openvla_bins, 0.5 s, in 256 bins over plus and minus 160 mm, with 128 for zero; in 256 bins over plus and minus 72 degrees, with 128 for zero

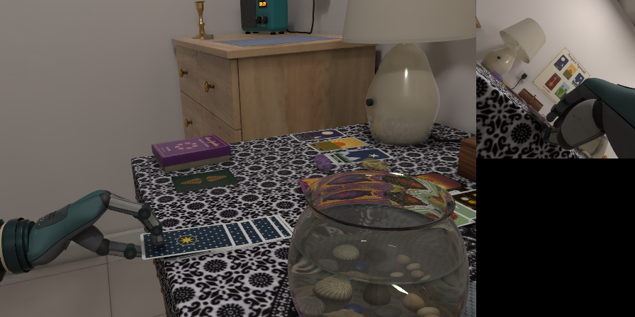R -118 111 567, 82 45 34, 52 -84 -15, 11, tips 15 35 125, 21 61 125, 4 60 125. Base. Camera 290, -6 -95 -32

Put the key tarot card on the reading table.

128 127 128 128 128 128 0 128 132 128 128 123 128 128 125 128 128 128 128
